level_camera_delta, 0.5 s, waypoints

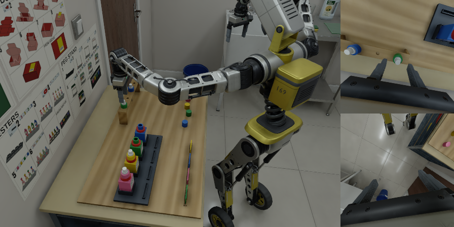R 373 604 1388, 0 100 0, -82 0 -57, 110. L -205 745 1018, 0 100 0, -13 0 -99, 55. Base. Camera 899, 1 64 77, 100 -2 0

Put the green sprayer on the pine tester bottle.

L499549498 B500500500
